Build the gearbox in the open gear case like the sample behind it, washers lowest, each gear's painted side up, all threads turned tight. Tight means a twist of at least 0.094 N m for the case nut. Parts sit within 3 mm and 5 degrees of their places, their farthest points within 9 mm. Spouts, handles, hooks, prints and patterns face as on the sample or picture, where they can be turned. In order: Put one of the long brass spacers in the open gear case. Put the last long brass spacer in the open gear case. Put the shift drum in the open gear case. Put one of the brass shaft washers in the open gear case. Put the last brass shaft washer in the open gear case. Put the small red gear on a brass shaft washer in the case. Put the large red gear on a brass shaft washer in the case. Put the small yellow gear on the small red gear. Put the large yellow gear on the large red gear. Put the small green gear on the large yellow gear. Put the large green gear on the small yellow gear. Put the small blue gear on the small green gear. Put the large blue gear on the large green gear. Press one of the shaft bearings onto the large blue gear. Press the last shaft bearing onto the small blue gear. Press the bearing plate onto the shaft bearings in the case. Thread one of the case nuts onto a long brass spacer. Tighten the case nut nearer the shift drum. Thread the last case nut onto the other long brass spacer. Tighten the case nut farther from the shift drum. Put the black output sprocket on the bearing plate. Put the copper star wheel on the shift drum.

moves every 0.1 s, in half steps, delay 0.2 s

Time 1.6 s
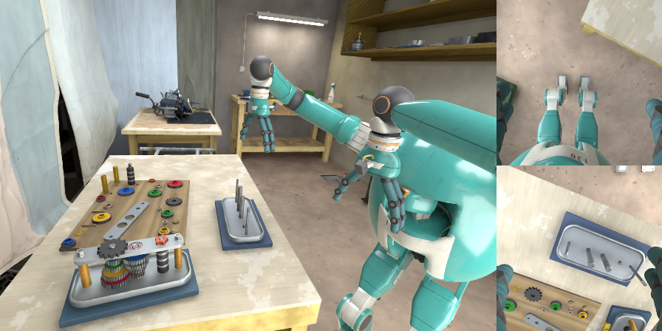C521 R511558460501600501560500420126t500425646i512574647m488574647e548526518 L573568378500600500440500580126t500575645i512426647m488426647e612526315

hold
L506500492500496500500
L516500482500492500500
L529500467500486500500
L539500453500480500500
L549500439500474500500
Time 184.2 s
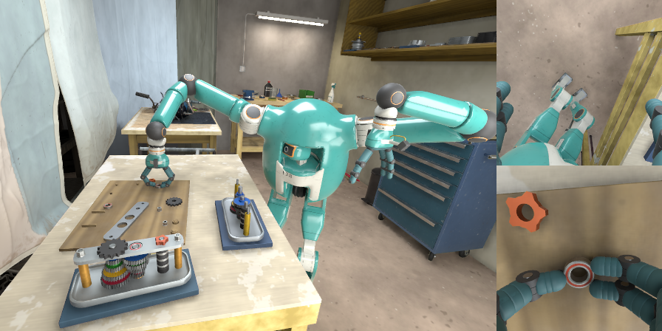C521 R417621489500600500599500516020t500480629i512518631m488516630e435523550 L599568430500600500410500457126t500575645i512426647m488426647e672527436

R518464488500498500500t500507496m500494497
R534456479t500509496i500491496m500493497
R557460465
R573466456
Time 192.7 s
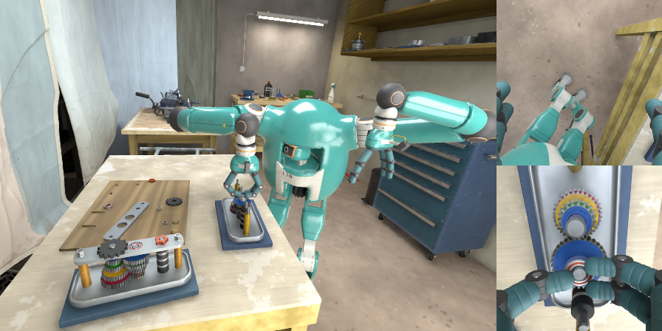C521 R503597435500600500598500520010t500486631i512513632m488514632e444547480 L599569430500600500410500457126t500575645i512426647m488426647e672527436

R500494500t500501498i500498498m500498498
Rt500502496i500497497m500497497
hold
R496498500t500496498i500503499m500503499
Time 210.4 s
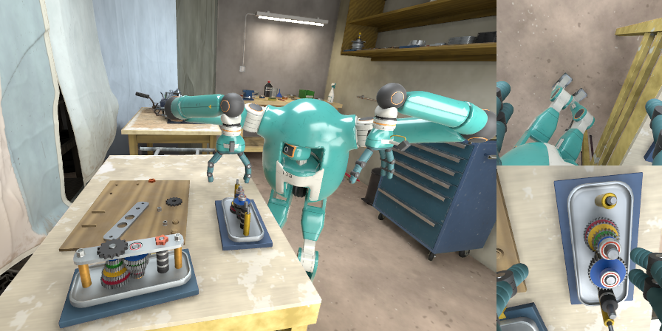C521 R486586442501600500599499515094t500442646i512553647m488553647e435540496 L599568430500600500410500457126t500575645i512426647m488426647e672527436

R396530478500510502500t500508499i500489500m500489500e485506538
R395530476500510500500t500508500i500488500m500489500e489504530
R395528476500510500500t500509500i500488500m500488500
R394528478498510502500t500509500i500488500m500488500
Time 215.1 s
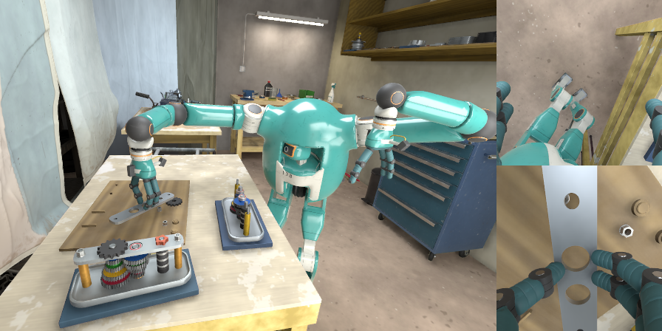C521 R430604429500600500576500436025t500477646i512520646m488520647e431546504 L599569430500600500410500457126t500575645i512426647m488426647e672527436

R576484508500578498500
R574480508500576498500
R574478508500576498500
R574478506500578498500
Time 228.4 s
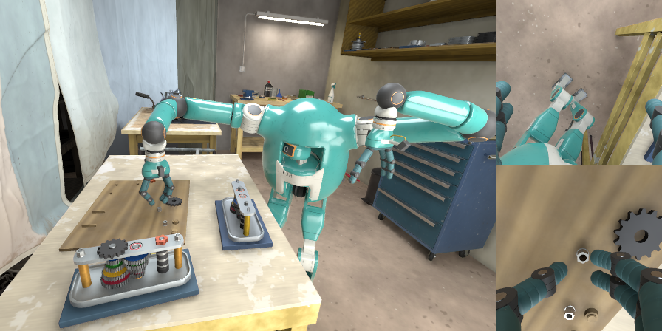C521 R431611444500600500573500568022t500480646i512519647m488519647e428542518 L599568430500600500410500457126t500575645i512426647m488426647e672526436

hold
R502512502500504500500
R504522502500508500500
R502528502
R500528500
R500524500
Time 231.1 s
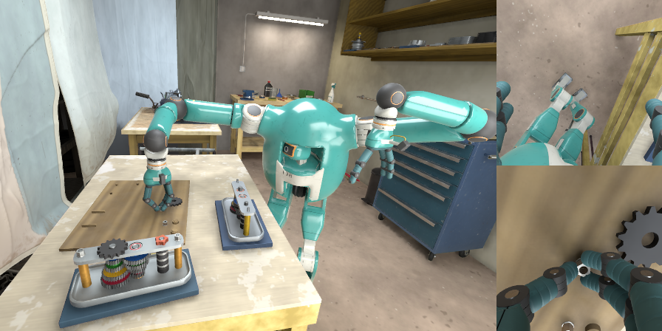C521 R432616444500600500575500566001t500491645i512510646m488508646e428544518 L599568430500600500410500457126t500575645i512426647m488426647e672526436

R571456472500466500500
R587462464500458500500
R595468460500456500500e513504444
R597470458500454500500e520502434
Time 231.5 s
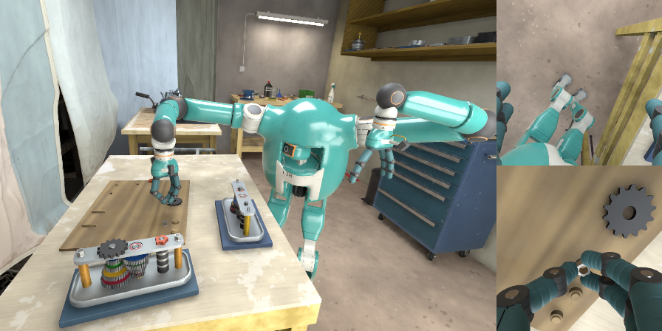C521 R444606439500600500560500580001t500491645i512510646m488508646e429544511 L599568430500600500410500457126t500575645i512426647m488426647e672526436

R597472460500454500500
R595472460500456500500
R595474460500454500500
R597470458500454500500
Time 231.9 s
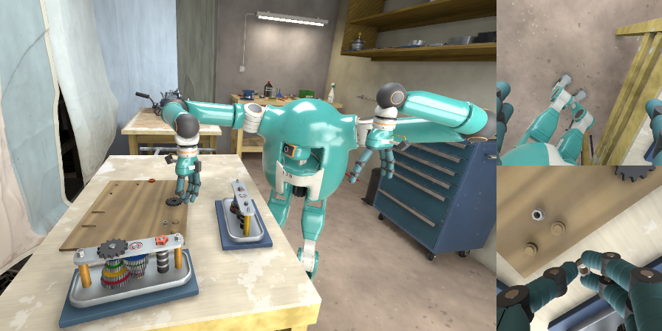C521 R464600430500600500531500595001t500491645i512510646m488508646e434545497 L599568430500600500410500457126t500575645i512426647m488426647e672526436

R597472460500454500500
R597472460500454500500e550492429
R595472460500456500500
R589474464500458500500
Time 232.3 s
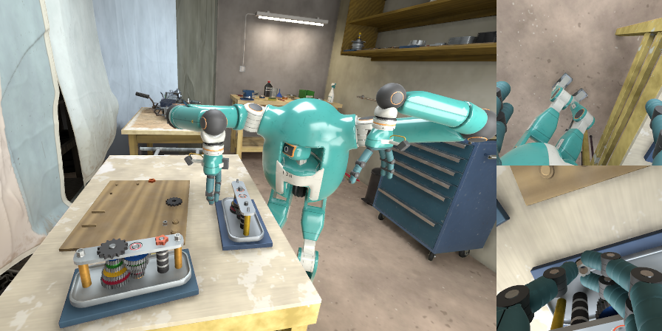C521 R485594422500600500496500600001t500491645i512510646m488508646e444545480 L599568430500600500410500457126t500575645i512426647m488426647e672527436

R579480468500464500500
R561486473498470500500
R544494481498478500500
R526498489500488500500
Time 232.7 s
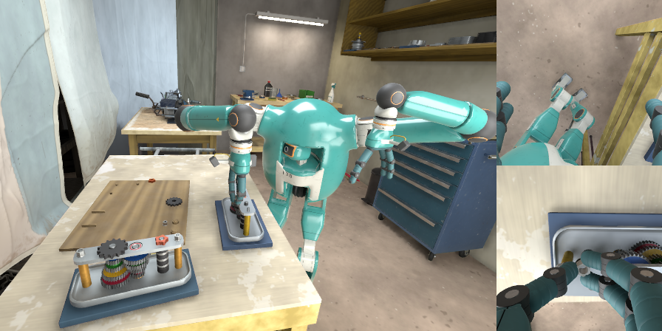C521 R503589414500600500468500595001t500491645i512510646m488508646e455544468 L599568430500600500410500457126t500575645i512426647m488426647e672527436

hold
hold
hold
hold
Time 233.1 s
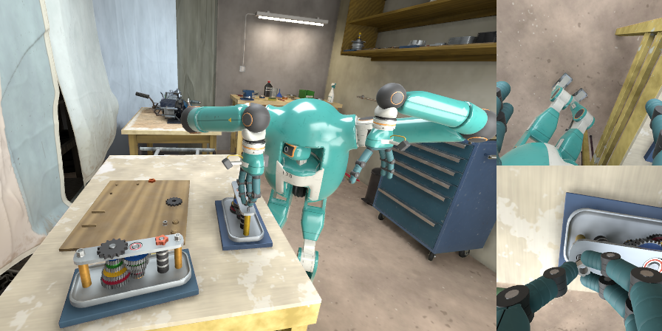C521 R508588412500600500460500592001t500491645i512510646m488508646e458544466 L599568430500600500410500457126t500575645i512426647m488426647e672527436

hold
R502502500
R504504498
R504506498
R502506498
R502508498
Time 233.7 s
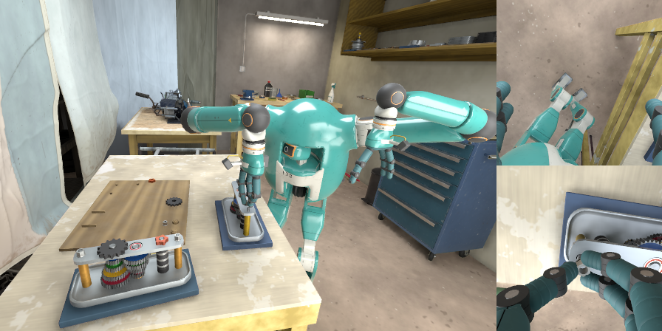C521 R508589411500600500460500592001t500491645i512510646m488508646e458544465 L599568430500600500410500457126t500575645i512426647m488426647e672527436

R500510500
R500512500
R500510500
R500510500
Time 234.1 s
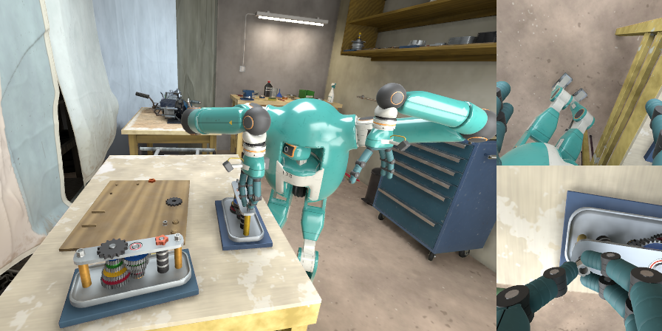C521 R508590411500600500460500592001t500491645i512510646m488508646e458545465 L599568430500600500410500457126t500575645i512426647m488426647e672527436

R500510500
Rt500507497i500493497m500494497
hold
hold
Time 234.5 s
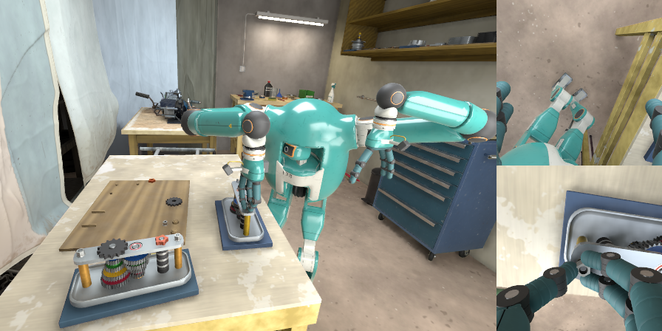C521 R508592411500600500460500592001t500491645i512510646m488508646e458546465 L599568430500600500410500457126t500575645i512426647m488426647e672527436

R500500502500510500500t500511495i500491496m500492497
R500496502500528500500i500490496
R498496502500562500500t500512495m500491497e498492502
R498498502500592498500
R498498502500608498500
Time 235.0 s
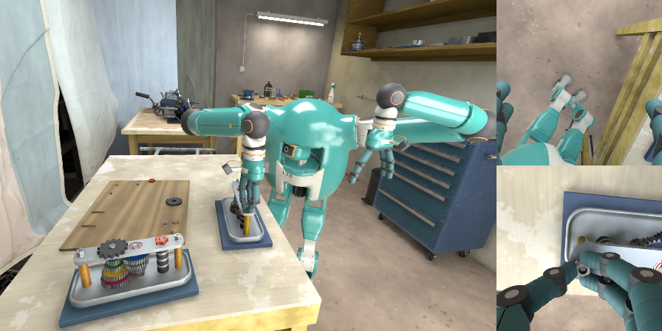C521 R508592411500600500482500598000t500491645i512509646m488507646e458545465 L599569430500600500410500457126t500575645i512426647m488426647e672527436

R498498502500610498500e498494502
R498498502500610500500
R498498504500612500500
R500498504500612498500
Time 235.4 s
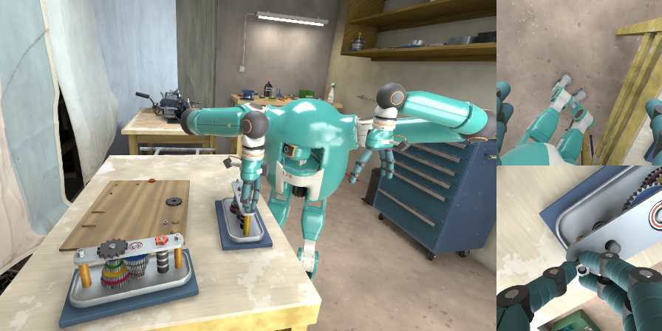C521 R507592411500600500550500587000t500490646i512508646m488507646e458545466 L599568430500600500410500457126t500575645i512426647m488426647e672527436

R500498504500610498500e498496502
R500498504500610498500
R500498504500610498500
R502498504500612498500t500513494i500492497m500492496e498494502
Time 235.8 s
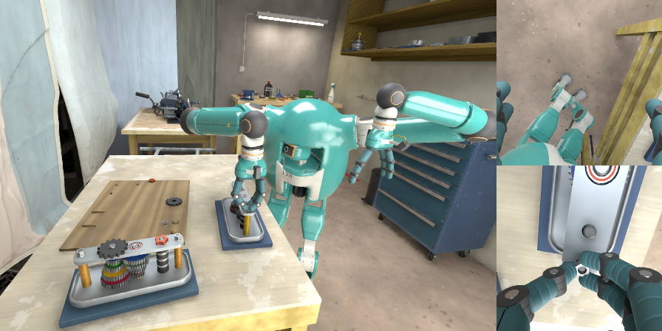C521 R507592412500600500597500523000t500490646i512508646m488507646e457544466 L599568430500600500410500457126t500575645i512426647m488426647e672526436

R502498504500612500500
R504498504500612500500
R504498504500610498500
R504498502500610498500e500494500
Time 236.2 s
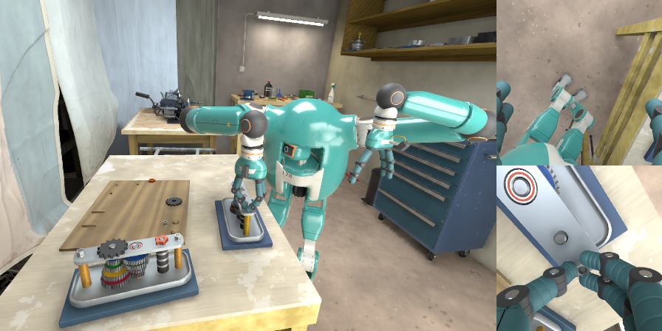C521 R507592412500600500583500445000t500491646i512509646m488507646e457544467 L599568430500600500410500457126t500575645i512426647m488426647e672527436

R504498502500612498500
R506498500500612498500
R506498500500610498500
R504498500500610498500e502490500
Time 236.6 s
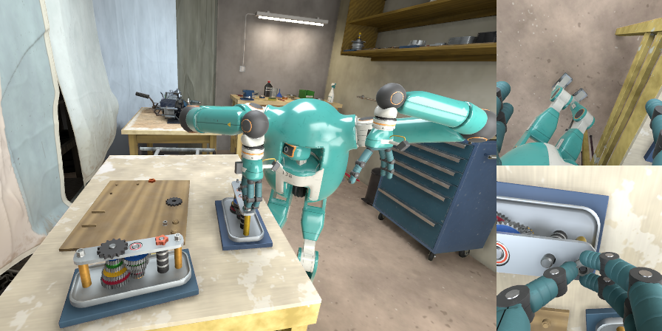C521 R507592413500600500517500401000t500491645i512509646m488507646e457543467 L599568430500600500410500457126t500575645i512426647m488426647e672527436

R504498498500610500500
R504498498498610500500
R504500498498612500500
R502498496500612498500
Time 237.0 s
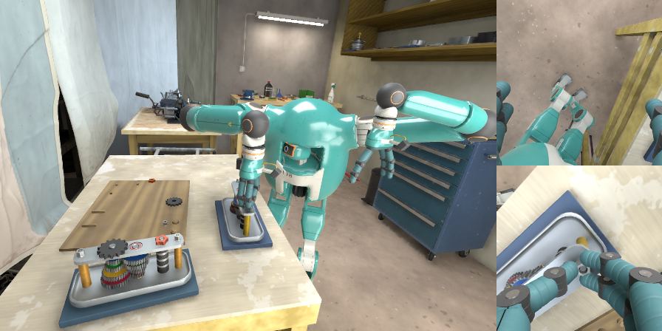C521 R508592413500600501441500420000t500491645i512509646m488507646e457542467 L599568430500600500410500457126t500575645i512426647m488426647e672526436

R502498496500612498500e502494498
R500500498500612498500
R500498498500604500500
R500498498500572500500
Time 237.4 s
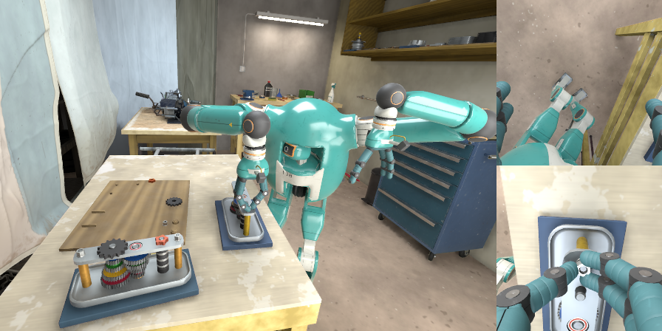C521 R509592412500600500401500489000t500491645i512509646m488508646e458542466 L599569430500600500410500457126t500575645i512426647m488426647e672527436

R500498500500538500500
R500498500500520500500
R500500500500516500500e500490502
R500498500500516500500
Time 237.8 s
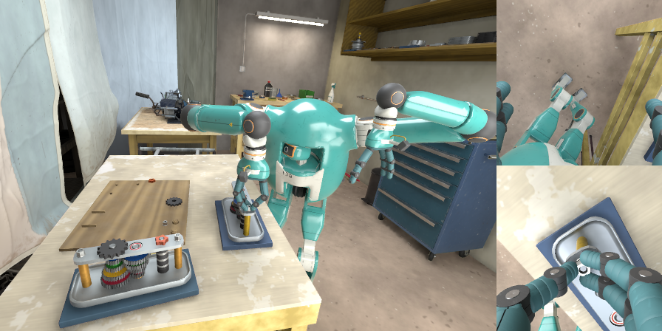C521 R509592412500600500406500534000t500491645i512509646m488507646e458542466 L599568430500600500410500457126t500575645i512426647m488426647e672527436

R500498500500518500500
R500500500500518500500
R500498500500516500500
R504500502500514500500e502476502
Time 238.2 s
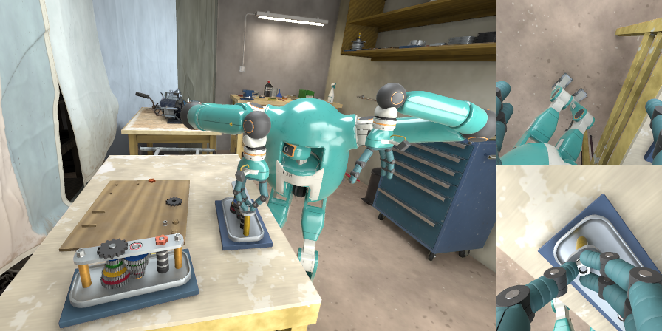C521 R509592412500600500411500546000t500491645i512509646m488507646e458540466 L599569430500600500410500457126t500575645i512426647m488426647e672526436

R506500502500514500500e508426508
R504500502500516498500e518392514 Le502502500
R504500504502516498500e532386515
R500500502500516498500e538400515
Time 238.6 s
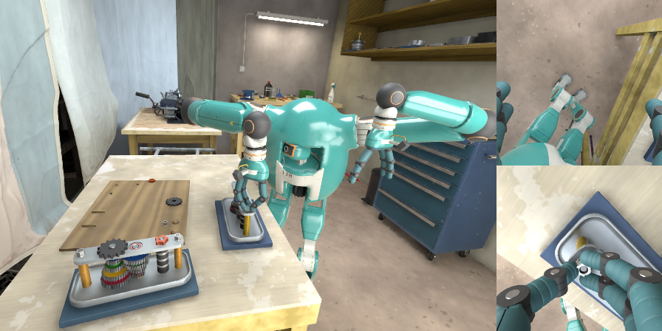C521 R509592412499600500417499556000t500492645i512510646m488507646e460527468 L599569430500600500410500457126t500575645i512426647m488426647e672527436

R498498502500512500500
Re510478504
hold
hold
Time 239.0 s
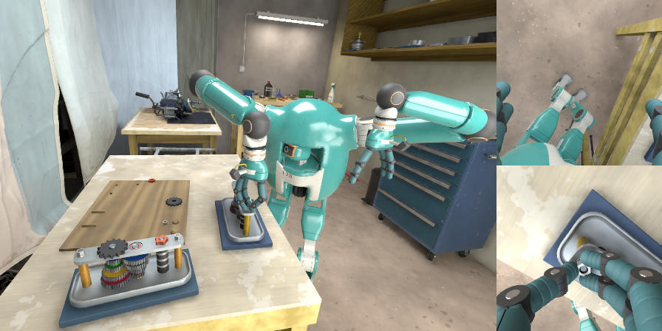C521 R508592412500600500423500564000t500491645i512509646m488507646e465514469 L599569430500600500410500457126t500575645i512426647m488426647e672527436

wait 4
Rt500511495i500493497m500493497
Rt500504498i500497499m500497499
Rt500499500i500501500m500501500
Rt500498500i500502500m500502500
R500500500t500498500i500503500m500503500
Rt500497500i500504500m500504500
Rt500495499i500506500m500506500
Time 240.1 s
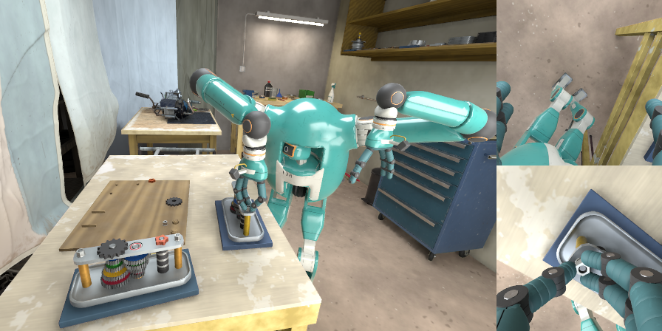C521 R508592412500600500423500564005t500488646i512511646m488509646e465514470 L599568430500600500410500457126t500575645i512426647m488426647e672526436

Rt500496500i500506500m500506500
Ri500503500m500504500
R500500500t500499500i500499500
R500500500500498500500
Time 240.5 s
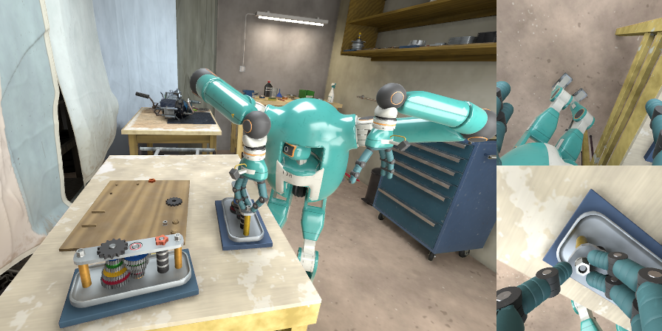C521 R508592412500600500423500564015t500484646i512517646m488515646e465514469 L599568430500600500410500457126t500575645i512426647m488426647e672526436

R500500502500464500500
R500500502500420500500
R500500504500398500500e490514500
R500500502500392500500
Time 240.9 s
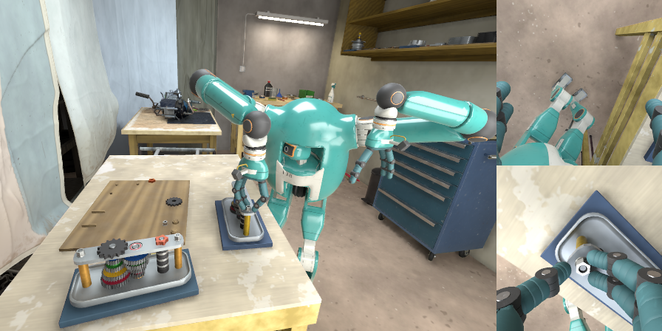C521 R509592412500600500408500540015t500483645i512515646m488516646e464516469 L599568430500600500410500457126t500575645i512426647m488426647e672526436

R500500502500390500500
R500500502500390500500e490516500
R500500502498392502500
R498500502498392502500
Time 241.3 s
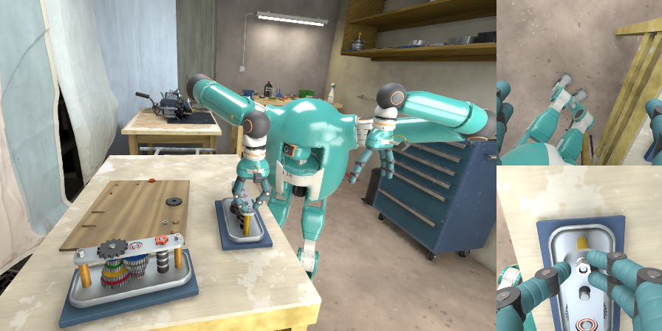C521 R508592412500600500408500462015t500483645i512515646m488516646e462519469 L599568430500600500410500457126t500575645i512426647m488426647e672526436

R498502502500390500500e492514500
R498500502502390500500
R498500502500390502500
R496500500500392502500e494514500
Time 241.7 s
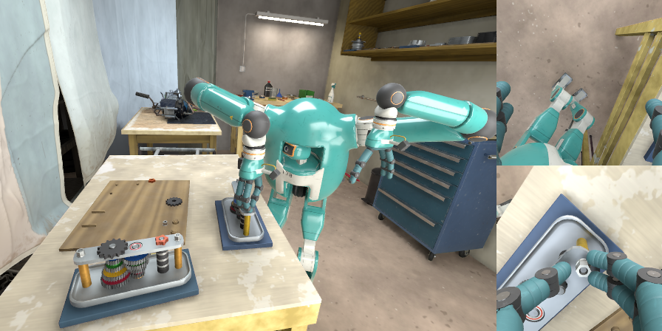C521 R508592413500600500464500407015t500483645i512515646m488516646e460522469 L599568430500600500410500457126t500575645i512426647m488426647e672526436

R496498500500392502500
R496500500500390500500e496508500
R498498498500390500500
R498500498500390502500
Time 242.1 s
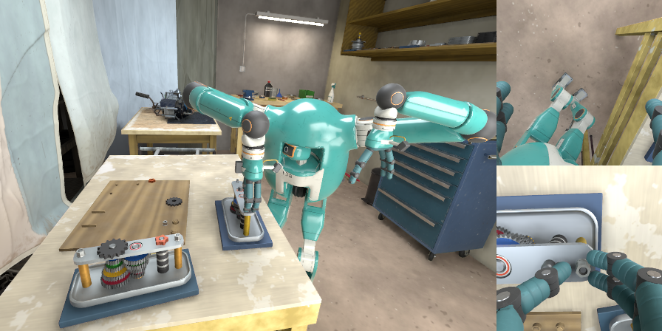C521 R507592413500600500542500409015t500483645i512515646m488516646e459525469 L599568430500600500410500457126t500575645i512426647m488426647e672527436

R500502498500390502500
R498500498500392500500e498510498
R498500498500390500500
R500500498500390502500
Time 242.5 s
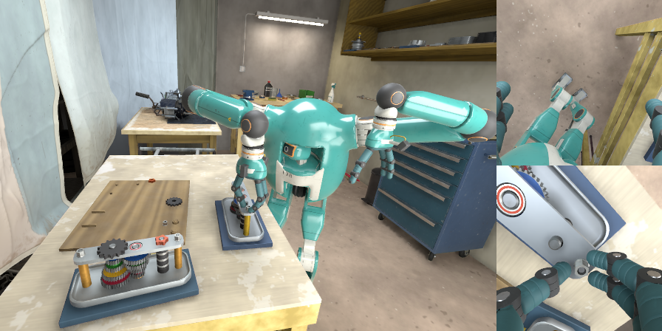C521 R507592412500600500594500467015t500483645i512515646m488516646e458528469 L599568430500600500410500457126t500575645i512426647m488426647e672526436

R502502496500392502500e502506496
R500500496500392502500
R500498498500390502500
R502500498500390500500
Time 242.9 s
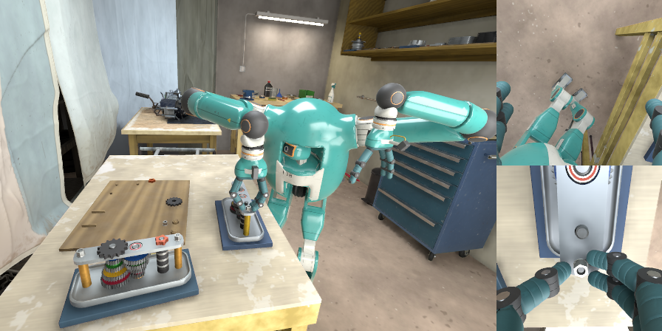C521 R507592412500600500584500554015t500483645i512515646m488516646e458530468 L599568430500600500410500457126t500575645i512426647m488426647e672526436

R504500498500390500500e498508500
R502502500500394502500
R502500500500426502500
R502500500500468500500
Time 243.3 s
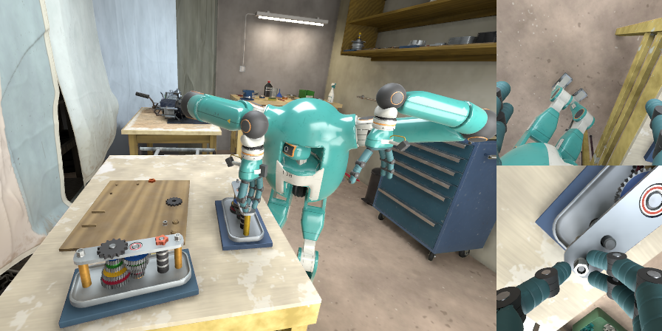C521 R508592412500600500523500597015t500483645i512515646m488516646e458532468 L599568430500600500410500457126t500575645i512426647m488426647e672526436

hold
R500500500
Rt500502500i500498500m500498500
Rt500505500i500495500m500496500
hold
Rt500505500i500495500m500496500
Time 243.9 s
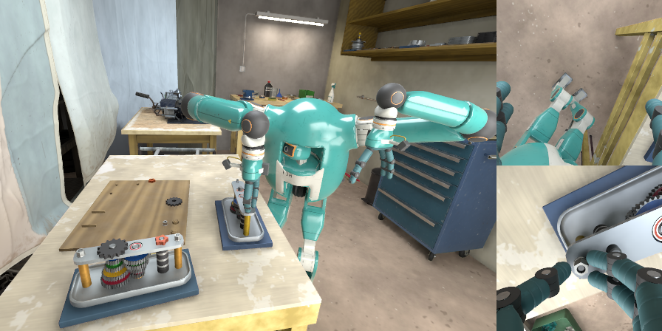C521 R508592412500600500516500599013t500484645i512514646m488515646e458533468 L599568430500600500410500457126t500575645i512426647m488426647e672526436

Rt500501500i500495500m500496500
Ri500495500m500496500
Rt500499500i500494500m500496501
Rm500495500
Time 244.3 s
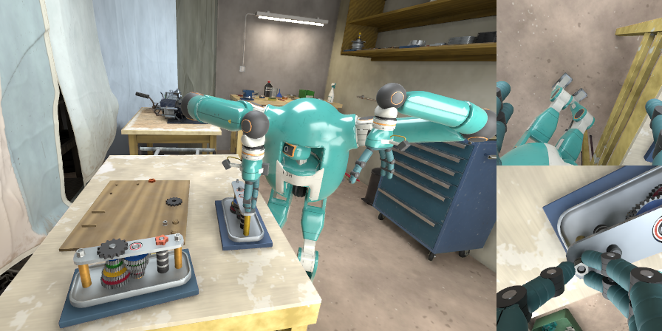C521 R508592411500600500516500599005t500488646i512510647m488510646e458533468 L599568430500600500410500457126t500575645i512426647m488426647e672526436

Rt500501500i500498499m500497500
Rt500506497i500495497m500497498
Rt500511496i500492496m500495497
Rt500511496i500491496m500494497
Rt500509496
R500500500500510500500
R498500500500522500500
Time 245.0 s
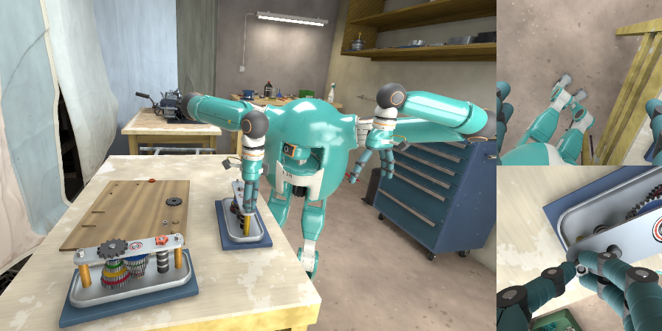C521 R508592411500600500517500599001t500489645i512507647m488507646e458533468 L599568430500600500410500457126t500575645i512426647m488426647e672526436

R496500500500552500500e500492502
R496500500500586500500
R496498500500604500500t500509496m500494497
R496500502500606498500t500510496i500490496m500493497e498490504
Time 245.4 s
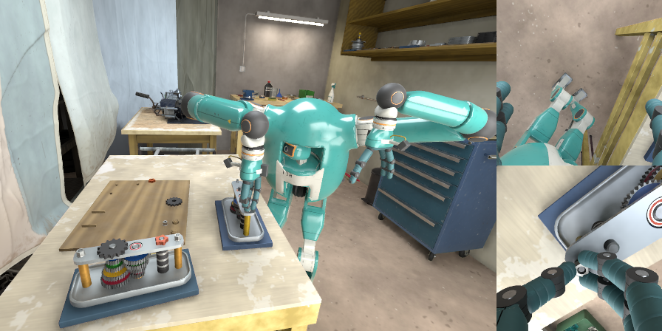C521 R507592412500600500552500586001t500489645i512507647m488507646e458532468 L599568430500600500410500457126t500575645i512426647m488426647e672526436

R496500502500608498500t500511495i500489495m500492496
R498500502500608500500t500512495m500491496e500486504
R498500504500606500500
R498500504500606498500
